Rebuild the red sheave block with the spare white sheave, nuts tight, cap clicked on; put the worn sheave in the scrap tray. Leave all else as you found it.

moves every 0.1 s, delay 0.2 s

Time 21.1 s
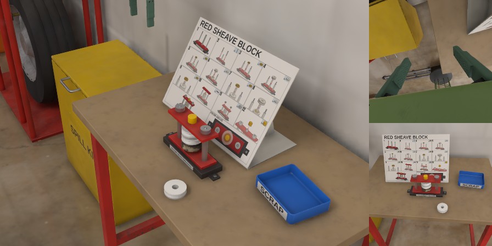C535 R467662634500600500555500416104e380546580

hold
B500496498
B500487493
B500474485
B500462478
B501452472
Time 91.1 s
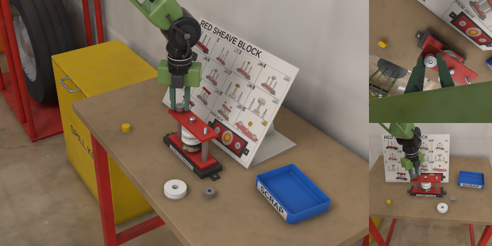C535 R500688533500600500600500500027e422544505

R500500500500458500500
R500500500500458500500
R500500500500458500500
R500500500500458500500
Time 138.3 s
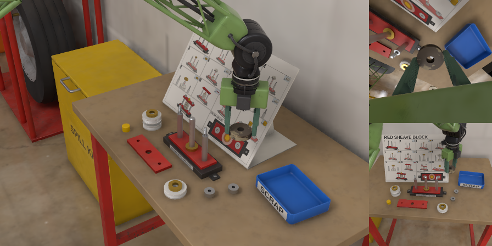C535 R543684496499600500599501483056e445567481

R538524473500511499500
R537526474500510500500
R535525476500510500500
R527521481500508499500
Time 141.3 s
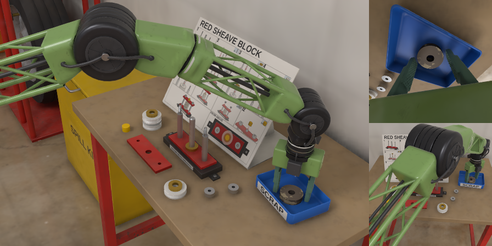C535 R571710477500600500591500459069e464603471

R467480503500493500500
R456486504500492500500
R449490504500491500500
R449495504500491501500
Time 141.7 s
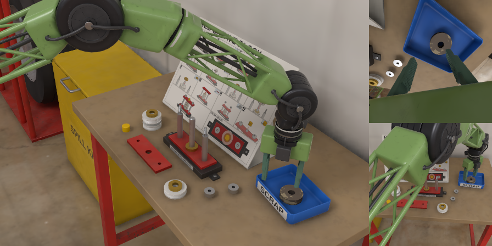C535 R558702478501600500595499469069e456583472

R449499505500492501500
R449500505500492501500
R449501504500491501500
R449503504500491501500
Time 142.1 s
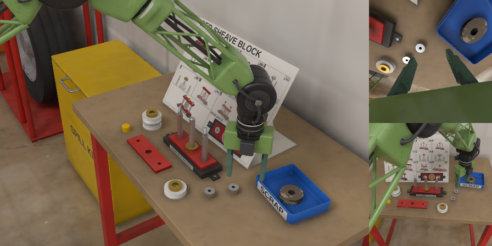C535 R536701480501600500598499481069e445565473

R449504504500492501500
R449504504500492501500
R451506504500491501500
R454507504500492500500
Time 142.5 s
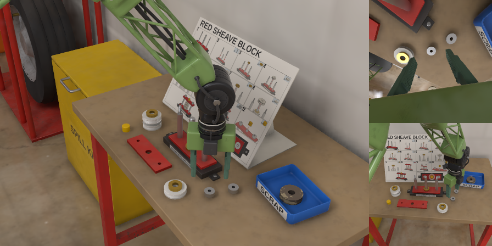C535 R514702482500600500600500494069e436553475

R465507503500494500500
R476506502500496501500
R489504501
hold
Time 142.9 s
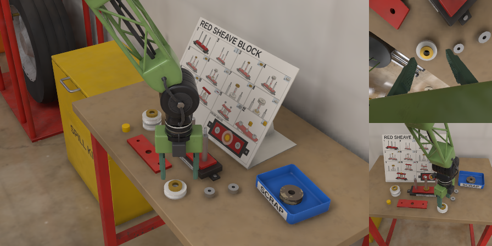C535 R498705483501600500600500503069e431548476

hold
hold
hold
hold
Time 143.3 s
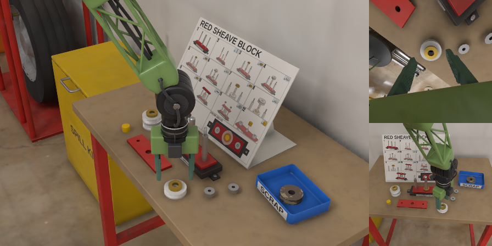C535 R497706483500600500600500503069e431548476

hold
R501500500
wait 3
R500508500
R500516500
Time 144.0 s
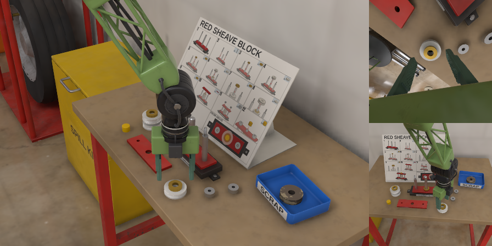C535 R498706483500600500600500503069e431548476

R500520500
R500519500
R500516500
R500512500
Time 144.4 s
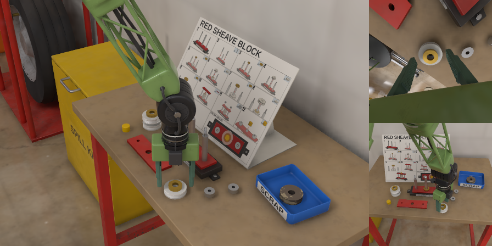C535 R498713483500600500600500503069e435553476

hold
R500502500
hold
hold
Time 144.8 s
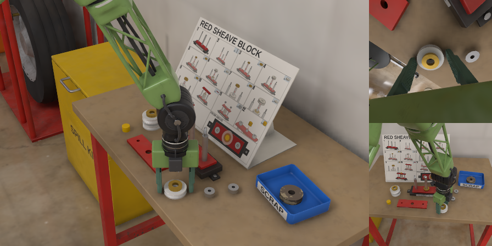C535 R498716483500600500600500503069e437555477

R500500500500499500460
R500500500500499500460
R500500500500500500460
R500500500500500500460
R500500500500500500490
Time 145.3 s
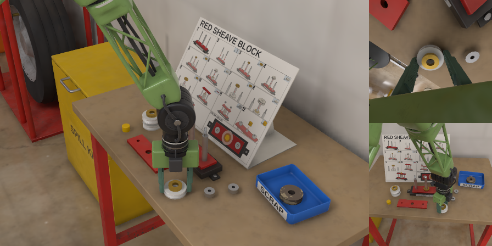C535 R498716483500600500600500504057e437555477

R500500500500500500490
R500500500500500500490
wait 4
R500488500
R501476501
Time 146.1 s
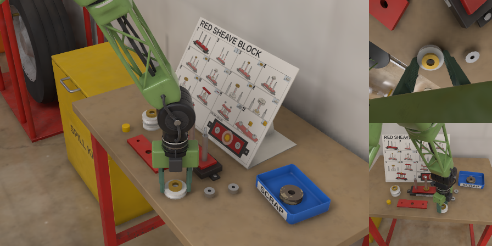C535 R498716483500600500600500504056e437555477

R501463505
R503457510
R504454516
R506456522
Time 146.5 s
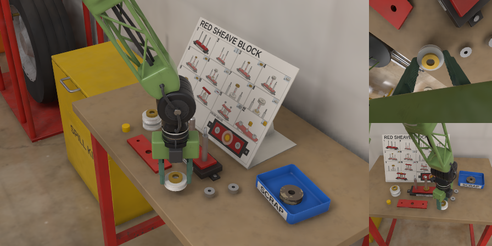C535 R498702485500600500600500504056e430546477

R509461529
R510465534
R512472539
R513478543
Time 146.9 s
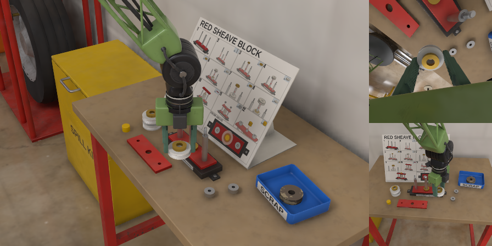C535 R501687495500600500600500504056e422539483

R513487544
R512494542
R509503531
R506508519
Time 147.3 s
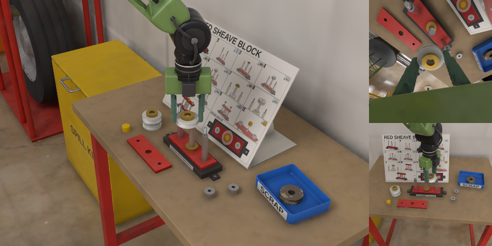C535 R507679515500600500600500504056e422541493

R503507508
hold
hold
hold
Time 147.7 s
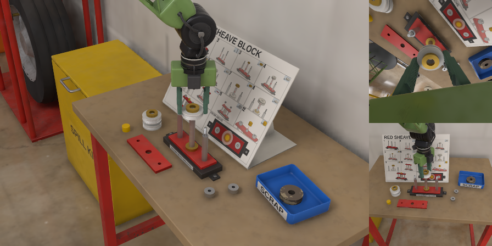C535 R509681520500600500600500504056e423543496

R500504500
R500507500
R500509500
R500510500
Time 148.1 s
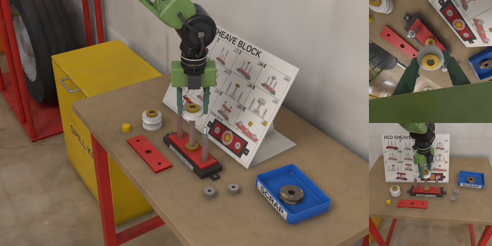C535 R508682520500600500600500504056e424544496

R500513500
R500516500
R500521500
R500525500
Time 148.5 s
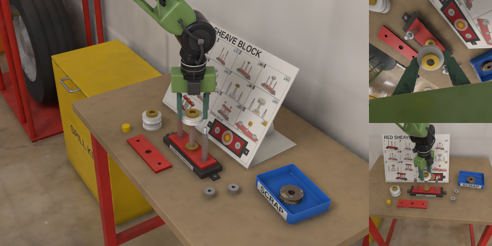C535 R509688520500600500600500504056e426547497

R500528500
R500527499
R500525500
R500522500
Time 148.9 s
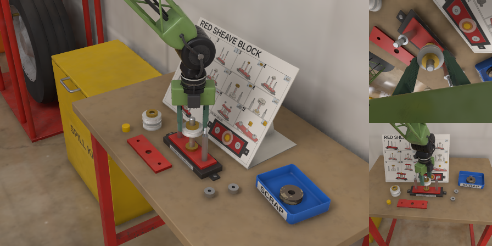C535 R509698520500600500600500504056e431553498

R500517500
R500511500
R500505500
hold
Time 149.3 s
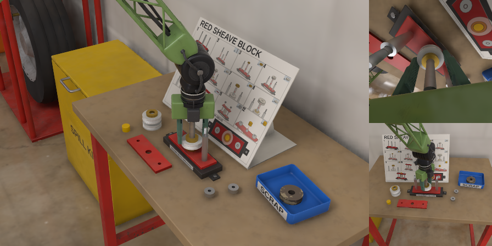C535 R509707520500600500600500504056e435557499

hold
R500500500500500500513
R500499500
hold
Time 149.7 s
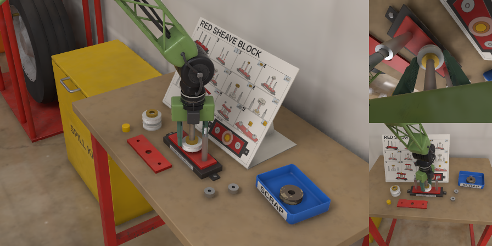C535 R509707520500600500600500504057e435557499

hold
hold
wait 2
R500489500
R498478502
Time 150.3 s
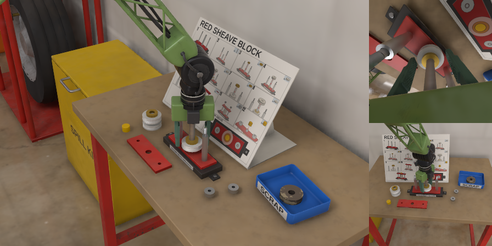C535 R509707520500600500600500504069e435557499

R491475511500497500500
R482481522500494500500
R473489534500492500500
R467492540500491500500
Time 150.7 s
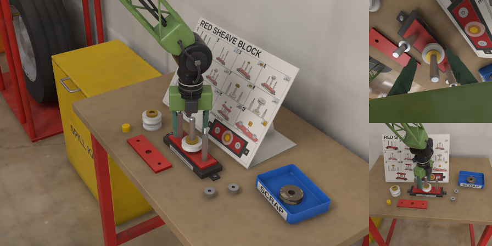C535 R505698525500600500600500508069e429551501

R465498544500490500500
R465501545500490500500
R465503544500491501500
R468505541500493501500
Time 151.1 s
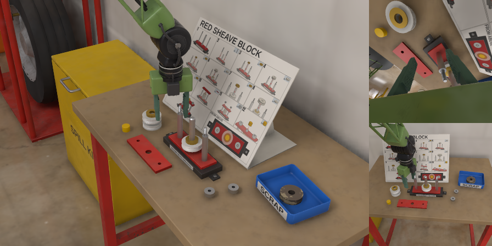C535 R490697543501600500597499522069e420546513

R475507532
R482506521
R491505510
hold
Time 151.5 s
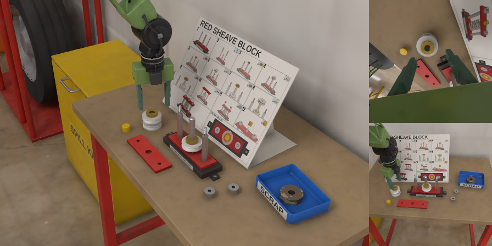C535 R479699557500600500596500528069e415546523

R500500500
hold
hold
hold
R500512500
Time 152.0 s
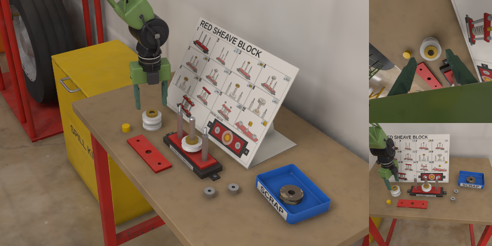C535 R478699558500600500596500528069e415546523

R500525501
R501534501
R500532500
R500526499
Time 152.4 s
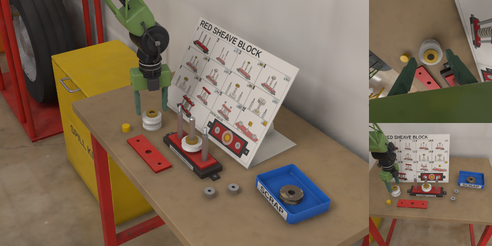C535 R478710558500600500596500528069e419551525

R500518500
R500509500
hold
hold
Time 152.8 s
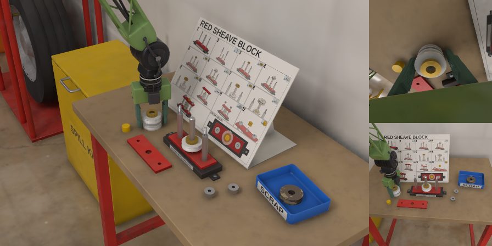C535 R478717558500600500596500528069e423557527

hold
R500500500500500500460
R500500500500500500460
R500500500500500500460
R500500500500500500460
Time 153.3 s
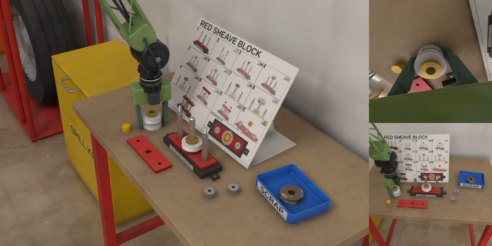C535 R478717558500600500596500528058e423557527

R500500500500500500490
R500500500500500500490
R500500500500500500490
hold
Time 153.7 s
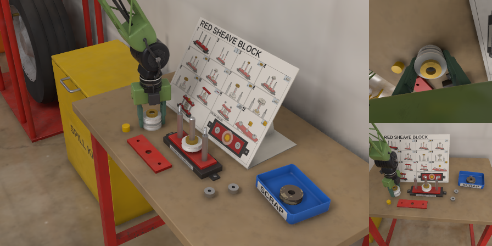C535 R478717558500600500596500528057e423557527

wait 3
R500488500
R500474500500499500500
R499459500501498499500
R500452499500498500500
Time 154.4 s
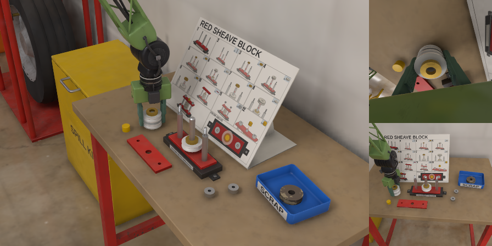C535 R478712558500600500596500529057e420553526

R504449495500498500500
R510451489500498500500
R517459479500498501500
R523466470500498501500
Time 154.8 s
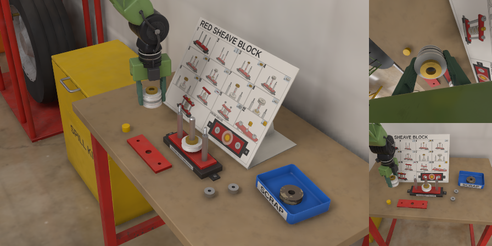C535 R480691555500600500595499532057e412541520

R528475465500498500500
R530481462500498499500
R532489461500498500500
R533493460500498500500
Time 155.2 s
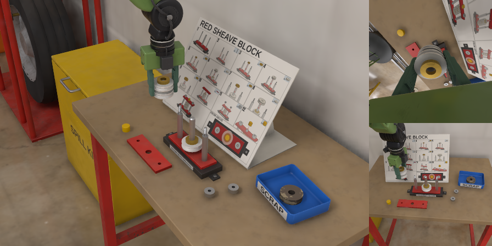C535 R491679541500600501594500535057e413537508

R532499460499498500500
R529503463499498500500
R522508473500498499500
R513510483
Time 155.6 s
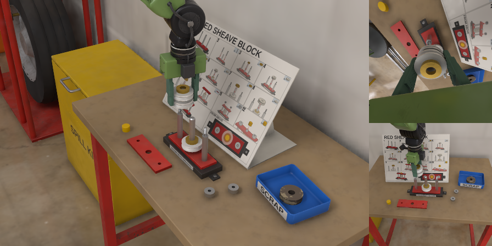C535 R505678525499600500593500537057e420541498

R505507493
hold
R500499500
hold
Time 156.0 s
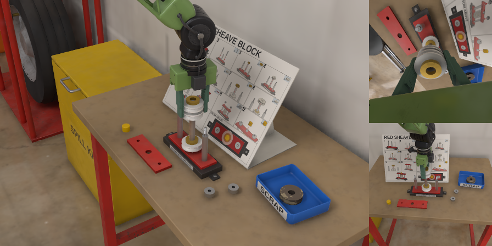C535 R508682520500600500592500538057e423543496

hold
R500503500
R500506500
R500509500
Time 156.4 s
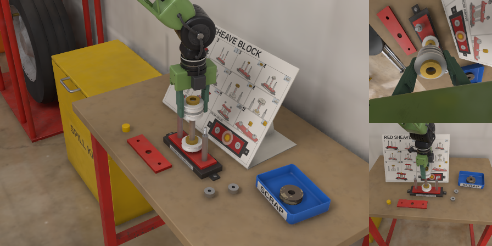C535 R508682520500600500592500538057e424544496

R500510500
R500513500
R500516500
R500520500
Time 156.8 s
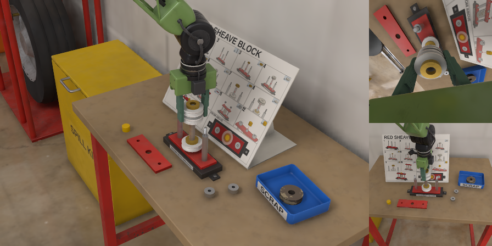C535 R509688520500600500592500538057e426546497

R500524500
R500525500
R500523500
R500517500
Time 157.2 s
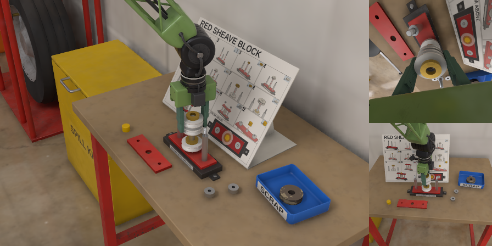C535 R509698520500600500592500538057e430551498

R500510500
R499504500
hold
R500500500
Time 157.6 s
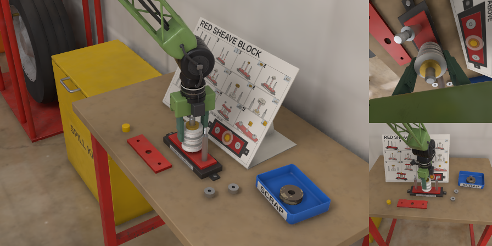C535 R509702520500600500592500538057e432554499

hold
R500501500500500500512
R500500500
R500499500
hold
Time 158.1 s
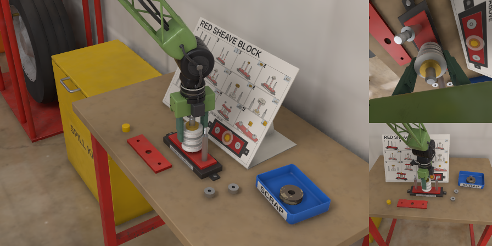C535 R508702520500600500592500538069e432554499

hold
hold
R500486500
R500471500
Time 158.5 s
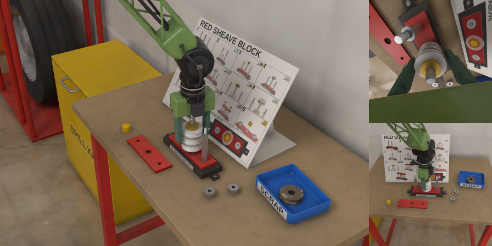C535 R508701520500600500592500538069e432554499

R497456500500499500500
R493452500500497500500
R480461501500496500500
R466477502500496501495
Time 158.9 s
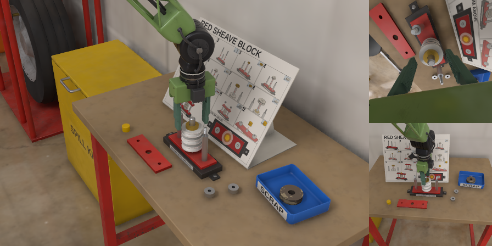C535 R507685520500600500592499540069e424544497

R457500503500496501500
R453517503500495500500
R455531502500495500500
R461538502500495501500
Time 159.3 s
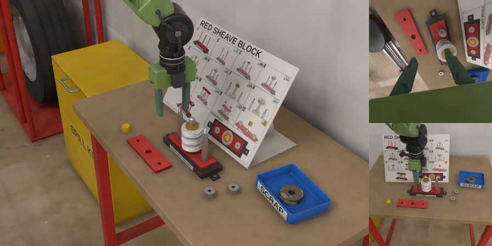C535 R488685521501600500588499547064e415535497

R474546502500495501500
R486549501500496500500
R495542500500496500500
R499528500
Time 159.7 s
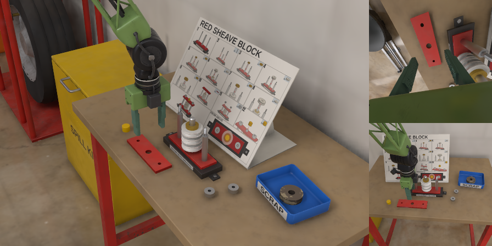C535 R478704522500600500585500553064e419541502

R499514500
hold
hold
hold
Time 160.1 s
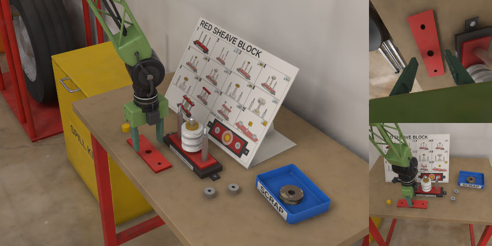C535 R478710522500600501584500554064e424546503

R501509500
R501517500
R501519500
R499513499
R499508500
